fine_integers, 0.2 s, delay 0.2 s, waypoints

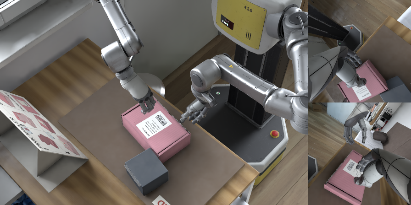R 579 -55 164, -8 1 -100, 9 100 0, 26, tips 15 29 134, 25 72 136, 7 71 136, -12 72 132. L 526 113 169, 63 -20 -75, 75 -7 66, 49, tips 13 -18 134, 25 -84 136, 6 -83 136, -12 -84 131. Base. Camera 1228 713 1591, -39 -43 -82, -70 71 -4
57926,-5524,16429,-1308,-30569,-86,2598,1503,2926,13439,2476,7159,13555,691,7129,13577,-1153,7217,13151,52564,11320,16885,18778,16172,4964,4911,1322,-1806,13428,2503,-8352,13551,617,-8322,13568,-1154,-8394,13148,0,0,0

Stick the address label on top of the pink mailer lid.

62381,-758,12473,-1424,-30623,-123,1627,1506,3393,13287,2475,6741,13494,690,6832,13473,-1153,6968,13150,52488,11316,16916,18759,16121,5073,4887,1274,-1839,13426,2498,-8329,13549,613,-8330,13564,-1151,-8412,13149,21,-77,4
